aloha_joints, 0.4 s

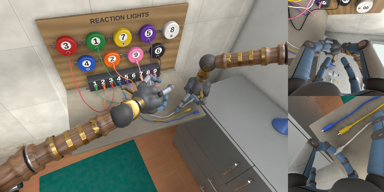R joints 51 94 -117 100 89 -63 31, 669 -333 25, 1 0 -100, 95 31 0, 7, tips 0 -13 162, 132 0 169, 0 14 161, -129 0 170. L joints 52 69 -102 129 25 -32 -91, 636 -93 238, 51 -79 -34, 72 18 67, 55, tips 0 37 179, 37 0 179, 0 -37 179, -37 0 179. Torso joints 392. Base. Camera 169 184 821, 60 -24 -77, -33 -94 4
[0.901, 1.205, -1.784, 2.247, 0.434, -0.552, -1.582, 0.28, 0.000, 0.037, 0.179, 0.037, 0.000, 0.179, 0.000, -0.037, 0.179, -0.037, 0.000, 0.179, 0.888, 1.644, -2.048, 1.748, 1.546, -1.093, 0.539, 0.04, 0.000, -0.013, 0.162, 0.132, 0.000, 0.169, 0.000, 0.014, 0.161, -0.129, 0.000, 0.170, 0.392, 0.000, 0.000, 0.000]

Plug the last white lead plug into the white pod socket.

[0.902, 1.204, -1.785, 2.245, 0.433, -0.550, -1.582, 0.28, 0.000, 0.038, 0.179, 0.038, 0.000, 0.179, 0.000, -0.037, 0.179, -0.037, 0.000, 0.179, 0.853, 1.697, -1.950, 1.727, 1.698, -1.165, 0.416, 0.00, 0.000, -0.007, 0.157, 0.120, 0.000, 0.175, 0.000, 0.004, 0.155, -0.119, 0.000, 0.175, 0.393, 0.000, 0.000, 0.000]
